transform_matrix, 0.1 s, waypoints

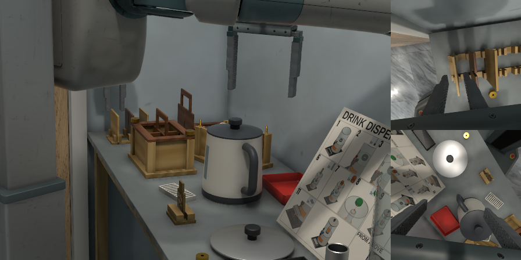R 405 -176 309, 0 0 -100, -35 94 0, 128. L 530 517 110, 0 0 -100, 91 -41 0, 34. Base. Camera -662 -1063 597, 67 69 -27, 72 -69 3
right matrix: -0.938 -0.346 0.000 0.405 -0.346 0.938 0.001 -0.176 0.000 0.001 -1.000 0.309; gripper: 0.128
left matrix: 0.414 0.910 0.001 0.530 0.910 -0.414 -0.004 0.517 -0.003 0.003 -1.000 0.110; gripper: 0.034
base: 0.000 0.000 0.000

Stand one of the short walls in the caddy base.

left matrix: 0.413 0.911 0.001 0.530 0.911 -0.413 -0.004 0.517 -0.003 0.003 -1.000 0.066
base: 0.000 0.001 0.000
